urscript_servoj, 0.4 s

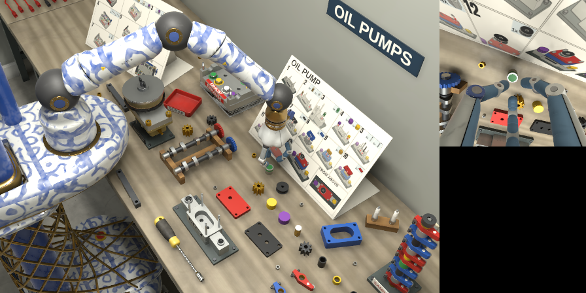R joints 18 61 -23 72 26 52 53, 553 -293 72, 0 1 -100, -17 -99 -1, 27, tips 0 -16 147, 21 12 146, -21 12 146. Torso joints 583. Base. Camera -128 -1040 1236, 37 56 -74, 84 -55 1
servoj([0.3143, 1.0594, -0.3952, 1.2650, 0.4508, 0.9087, 0.9319])
rq_move(206)
set_thumb([0.000, -0.016, 0.147])
set_index([0.021, 0.012, 0.146])
set_middle([-0.021, 0.012, 0.146])
set_torso([0.583])
set_base([0.000, 0.000, 0.0000])

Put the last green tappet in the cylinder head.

servoj([0.3138, 1.0684, -0.3929, 1.2619, 0.4527, 0.9010, 0.9331])
rq_move(198)
set_thumb([0.000, -0.026, 0.147])
set_index([0.022, 0.012, 0.147])
set_middle([-0.022, 0.013, 0.146])
set_base([0.000, 0.000, 0.0002])
